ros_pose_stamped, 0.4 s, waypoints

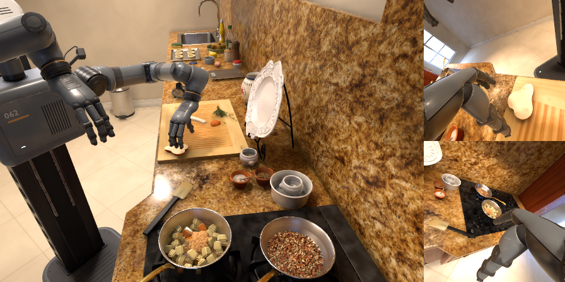R 438 20 304, 0 0 -100, 100 0 0, 96, tips 17 -13 122, 29 106 124, 6 107 125, -18 107 121. L 409 347 100, 5 1 -100, -12 99 1, 93, tips 16 9 123, 29 -101 125, 6 -102 125, -18 -102 121. Camera 1058 -253 640, -54 64 -54, 78 63 -4
right_pose: {position: {x: 0.4375, y: 0.0201, z: 0.3038}, orientation: {x: -0.707, y: -0.707, z: 0.000, w: 0.001}}
right_gripper: {position: 0.0960}
right_thumb: {thumb_x: 0.0168, thumb_y: -0.0127, thumb_z: 0.1219}
right_index: {index_x: 0.0291, index_y: 0.1059, index_z: 0.1235}
right_middle: {middle_x: 0.0056, middle_y: 0.1070, middle_z: 0.1246}
right_ring: {ring_x: -0.0180, ring_y: 0.1068, ring_z: 0.1211}
left_pose: {position: {x: 0.4090, y: 0.3474, z: 0.0999}, orientation: {x: -0.061, y: 0.998, z: 0.005, w: 0.025}}
left_gripper: {position: 0.0935}
left_thumb: {thumb_x: 0.0163, thumb_y: 0.0086, thumb_z: 0.1232}
left_index: {index_x: 0.0286, index_y: -0.1011, index_z: 0.1248}
left_middle: {middle_x: 0.0056, middle_y: -0.1017, middle_z: 0.1246}
left_ring: {ring_x: -0.0175, ring_y: -0.1018, ring_z: 0.1211}

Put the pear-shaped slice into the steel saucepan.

right_pose: {position: {x: 0.4378, y: 0.0200, z: 0.3037}, orientation: {x: -0.707, y: -0.707, z: 0.000, w: 0.000}}
left_pose: {position: {x: 0.3790, y: 0.3479, z: 0.0918}, orientation: {x: -0.011, y: 1.000, z: 0.000, w: -0.001}}
left_gripper: {position: 0.0933}
left_thumb: {thumb_x: 0.0163, thumb_y: 0.0087, thumb_z: 0.1237}
left_index: {index_x: 0.0281, index_y: -0.1011, index_z: 0.1248}
left_middle: {middle_x: 0.0056, middle_y: -0.1019, middle_z: 0.1246}
left_ring: {ring_x: -0.0180, ring_y: -0.1021, ring_z: 0.1210}
